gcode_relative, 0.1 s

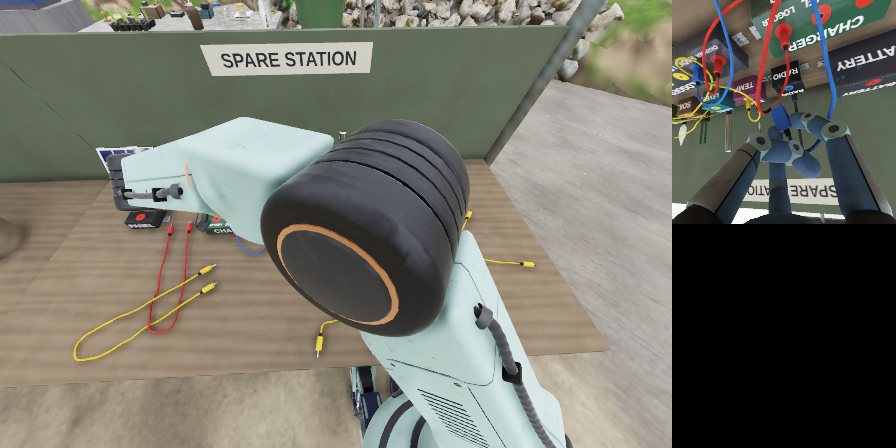R 479 425 180, 70 -16 -70, 61 65 45, 21, tips 0 28 101, 12 8 147, -11 -6 142. Base. Head -3 54. Camera 57 206 582, 58 -3 -81, -5 -100 0

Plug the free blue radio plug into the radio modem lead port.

G91 G1 X12.6 Y-1.1 Z1.3 A4.8 B-0.8 C-5.3 S5.8
